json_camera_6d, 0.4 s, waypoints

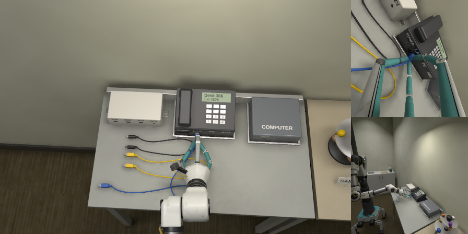R 75 91 1274, 5 -57 82, 87 -37 -31, 12, tips 0 -10 200, 16 10 199, -8 4 200. Base. Camera 1248, -1 -40 -92
{"arm": {"position": [0.075, 0.091, 1.274], "rotation": [-0.482, -0.736, -0.476, 0.874, -0.372, -0.312], "gripper": 0.012, "thumb": [0.000, -0.010, 0.200], "index": [0.016, 0.010, 0.199], "middle": [-0.008, 0.004, 0.200]}, "base": [0.000, 0.000, 0.000]}

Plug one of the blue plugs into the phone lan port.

{"arm": {"position": [0.075, 0.078, 1.279], "rotation": [-0.482, -0.734, -0.478, 0.875, -0.372, -0.310], "gripper": 0.000, "thumb": [0.000, 0.003, 0.197], "index": [0.016, 0.010, 0.199], "middle": [0.005, -0.004, 0.195]}, "base": [0.000, 0.000, 0.000]}
